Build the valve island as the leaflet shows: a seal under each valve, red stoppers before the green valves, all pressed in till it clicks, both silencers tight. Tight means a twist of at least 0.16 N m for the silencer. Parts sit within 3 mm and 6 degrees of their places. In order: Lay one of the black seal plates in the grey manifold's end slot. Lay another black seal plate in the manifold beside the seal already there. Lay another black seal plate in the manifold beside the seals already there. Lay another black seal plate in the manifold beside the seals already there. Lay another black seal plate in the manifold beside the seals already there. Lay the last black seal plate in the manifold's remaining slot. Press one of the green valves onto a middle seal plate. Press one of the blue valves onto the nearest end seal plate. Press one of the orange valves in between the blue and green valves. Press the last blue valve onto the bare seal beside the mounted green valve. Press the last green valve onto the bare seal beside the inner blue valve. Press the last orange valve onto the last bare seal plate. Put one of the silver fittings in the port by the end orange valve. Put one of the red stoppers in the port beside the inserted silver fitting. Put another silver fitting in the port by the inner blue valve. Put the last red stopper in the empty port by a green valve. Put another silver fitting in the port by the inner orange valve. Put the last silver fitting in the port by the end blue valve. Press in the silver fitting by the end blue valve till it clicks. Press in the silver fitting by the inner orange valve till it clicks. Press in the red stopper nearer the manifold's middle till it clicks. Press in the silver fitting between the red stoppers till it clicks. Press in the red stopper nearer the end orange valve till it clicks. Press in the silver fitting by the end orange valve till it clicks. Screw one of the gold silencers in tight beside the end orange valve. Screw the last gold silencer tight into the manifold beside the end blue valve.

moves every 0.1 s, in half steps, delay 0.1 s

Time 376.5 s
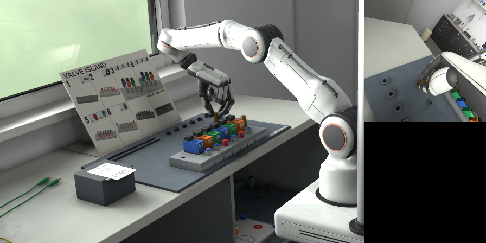C516 R520642763501600499599499485007t522550677i534577678m509581678r486558584l470558576e552570684

R502442498r500501497l500501497
R499426494500496500500
R494422481500480500500t500513496m500492497r500502498
R490428465500462498500t501514495i498494497
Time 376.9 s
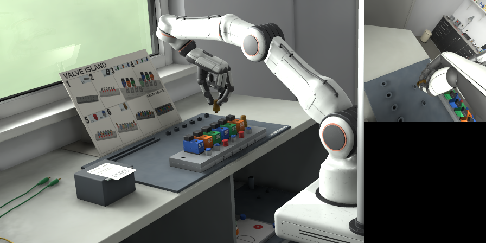C516 R519629762501600500599499488007t522550677i534577678m509581678r486559580l469559573e552569683

R487448452502448498500t501516495i498493498m499491496r499502499
R484474446502440498500
R481488440502436500500
R480494435500430500500i498493497
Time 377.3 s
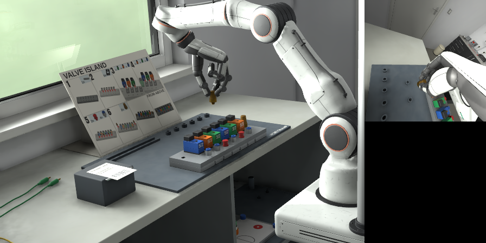C516 R516620752502600500596498528007t522551677i534577678m508581679r486561579l469560572e558554668

R479496431500426500500
R479496431502426500500
R479496431502426500500
R479496431500426502500
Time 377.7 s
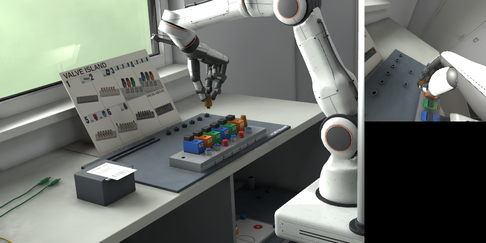C516 R511620738503600501567497574006t522551677i534577678m508581679r486561579l469559572e571540650

R479498431500426502500
R481496430500424502500
R481496430500424500500
R482496432500426502500
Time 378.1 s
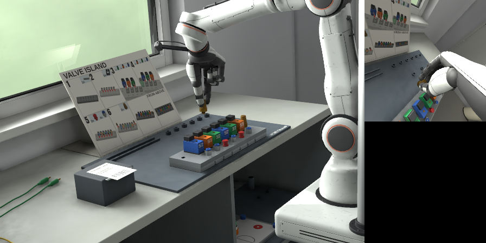C516 R506620723502600502516497599006t522551677i534577678m508581679r486561579l469559572e588534635

R482498432498426502500
R482498432498424502500
R482496436498426502500
R483496438498430502500
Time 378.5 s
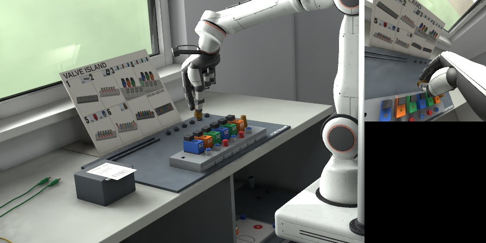C516 R502620708502600503461498592006t522551677i534577678m508581679r486561579l469559572e603533625

R484496444498436502500t500515495m500490495
R487498450496442503500
R487498453496446503500
R486498456496448503500
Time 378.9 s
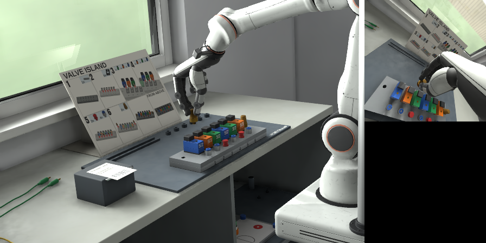C516 R498620696501600503424499564007t522551677i534577678m509581678r486561579l469559572e610534620

R486498456496446503500
R486496454496446503500
R485496452498444502500
R485498450498440500500
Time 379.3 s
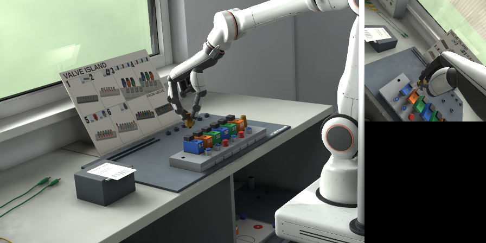C516 R495620686500600503404499529007t522551677i534577678m509581678r486561579l469559572e610534619

R484502446496438501500
R482510446494436501500
R483520450496442501500
R487540462496454501500
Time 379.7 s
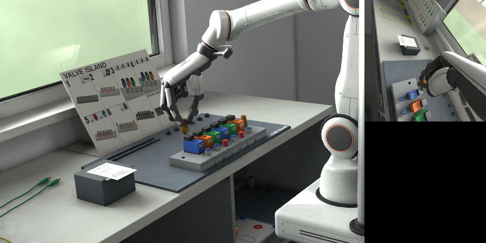C516 R492621674499600502401499484007t522551677i534577678m509581678r486561579l469559572e606534623

R491552473496468501500
R496554487496482501500
R499544494
R502524498
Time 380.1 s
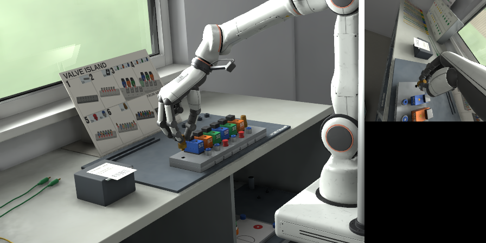C516 R490632669499600501407499463007t522551677i534577678m509581678r486561579l469559572e599533628

R502506500498500500500t499514495i499494498m500491496
Rt499513496i499495498
Rt499511497i499496499m500492497
R502498502500500502500
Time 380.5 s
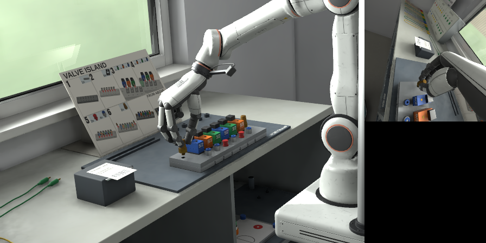C516 R490634669499600500407499463007t521551677i534576678m509581678r486561579l469559572e598533629

R507500503499500506500
R507504505500500510500m499492496
R505506503
R502506502
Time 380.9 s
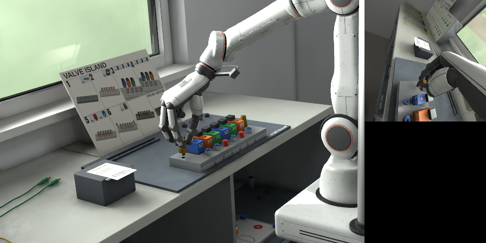C516 R490635670494600500407494463007t521550677i534576678m509581678r486561579l469559572e599533628

R502508502
R502508500
R502508500
R502506500500506500500
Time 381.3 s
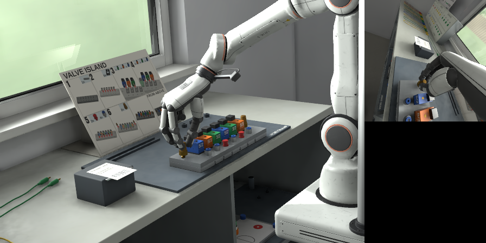C516 R490636670494600500407494463007t521550677i534576678m509581678r486561579l469559572e598533628

R502504500500524500500
R502500498500540500500t500511496m500490495
R502502498502546500500t501513496i498495498
R502502498502548500500t501515496i498494498m499489495
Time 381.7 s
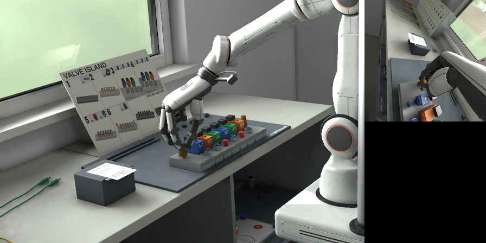C516 R490637670494600501402495483007t520551676i534576678m509582678r486561579l469559572e602533626

R502502498504542499500
R502502498506532501500
R502502498506526501500m500488495
R502502498506524499500
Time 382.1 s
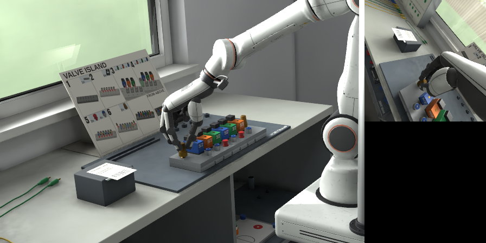C516 R490637669495600505401495511006t520552677i534577678m508582678r486561579l469559572e609534622

R502502498506524497500
R502502498506524499500
R502502498506524499500
R502502498506524499500
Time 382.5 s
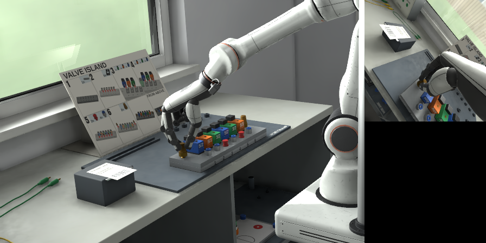C516 R490637669497600509404495529006t520552677i534577678m509582679r486561579l469559572e613534622

R500502500504526499500t502514496m499489495
R500504498506528499500
R500504498508530499500t503514495m499487494
R500502498510530498500
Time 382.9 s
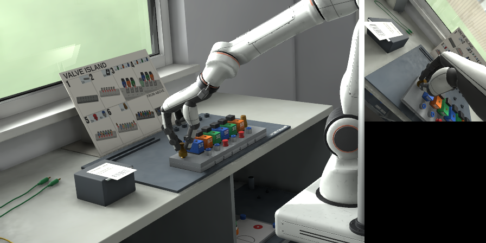C516 R490637669500599513412494547006t520552677i534576678m508582679r486561579l469559572e613534624

R500502500510530498500
R500502500510532498500
R500502500510532498500
R498502500510532500500
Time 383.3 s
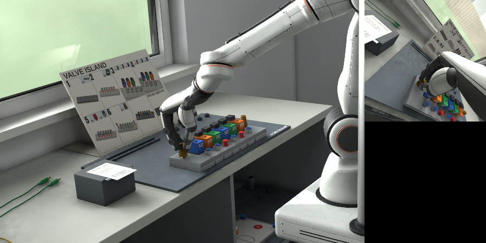C516 R489637669504598519425490566006t521552676i534577678m508582679r486561579l469559572e610534627

R498502498514544501500
R496502499521560502500
R496502499523570504500
R494502501520582511500
